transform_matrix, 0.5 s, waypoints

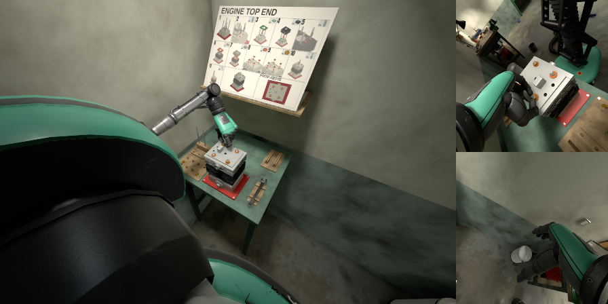R 378 -440 493, 0 0 -100, 100 0 0, 96, tips 15 -12 123, 21 106 124, 4 106 125, -13 107 122, -28 104 102. L 412 405 187, 1 0 -100, 20 98 0, 2, tips 17 -34 106, 18 -58 108, 6 -45 63, -10 -42 56, -22 -42 51. Base. Head 43 45. Camera 64 56 641, 51 48 -71, 68 -73 -1
right matrix: 0.000 1.000 0.000 0.378 1.000 0.000 -0.001 -0.440 -0.001 0.000 -1.000 0.493; gripper: 0.096; thumb: 0.015 -0.012 0.123; index: 0.021 0.106 0.124; middle: 0.004 0.106 0.125; ring: -0.013 0.107 0.122; little: -0.028 0.104 0.102
left matrix: -0.980 0.198 0.006 0.412 0.198 0.980 -0.001 0.405 -0.006 0.000 -1.000 0.187; gripper: 0.002; thumb: 0.017 -0.034 0.106; index: 0.018 -0.058 0.108; middle: 0.006 -0.045 0.063; ring: -0.010 -0.042 0.056; little: -0.022 -0.042 0.051
base: 0.000 0.000 0.000
head: 0.751 0.784

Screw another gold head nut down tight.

right matrix: 0.000 1.000 0.000 0.378 1.000 0.000 0.000 -0.440 0.000 0.000 -1.000 0.493
left matrix: -0.940 0.341 0.006 0.411 0.341 0.940 -0.002 0.405 -0.006 0.000 -1.000 0.186; gripper: 0.000; thumb: 0.018 -0.038 0.104; index: 0.019 -0.051 0.105; ring: -0.010 -0.044 0.056; little: -0.022 -0.042 0.050
